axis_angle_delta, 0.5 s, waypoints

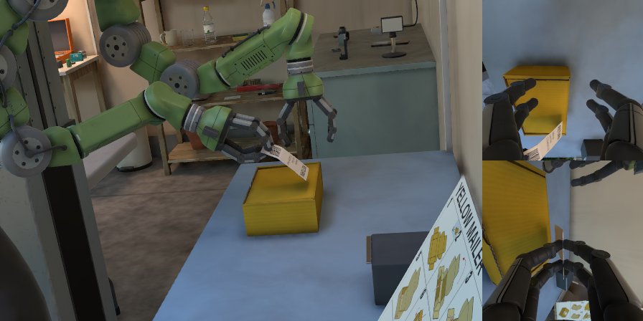R 446 -22 167, 88 5 -47, 47 2 88, 0, tips 18 -4 145, 18 6 146, -18 6 146, -18 -5 145. L 517 131 137, 3 -12 -99, 100 5 3, 83, tips 18 50 147, 18 -49 147, -18 -49 147, -18 49 147. Base. Camera 745 -1393 594, -24 92 -30, 97 21 -13

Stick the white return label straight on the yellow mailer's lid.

right position: -0.2 1.3 -0.3; rotation: -0.11 0.99 0.00 0.1; thumb: 0.0 1.3 -0.7; index: 0.0 -2.0 -1.1; middle: 0.0 -2.0 -1.1; ring: 0.0 1.7 -0.9
left position: 0.0 0.1 0.0; gripper: 8.4; thumb: 0.0 0.0 0.0; index: 0.0 -0.1 0.0; middle: 0.0 0.0 0.0; ring: 0.0 0.0 0.0
base: 0.0 0.0 0.0
